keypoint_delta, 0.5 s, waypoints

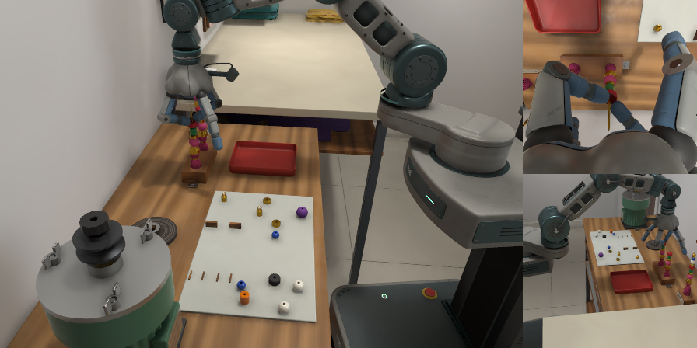R -155 421 871, -1 100 2, -77 0 -64, 11, tips 0 -15 127, 103 0 153, 0 15 127, -103 0 153. Base. Camera 555, 1 53 85, 100 -1 0

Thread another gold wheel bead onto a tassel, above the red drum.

R500500500514500512486500489t500491500i512500493m500508501r487500492 B500500500
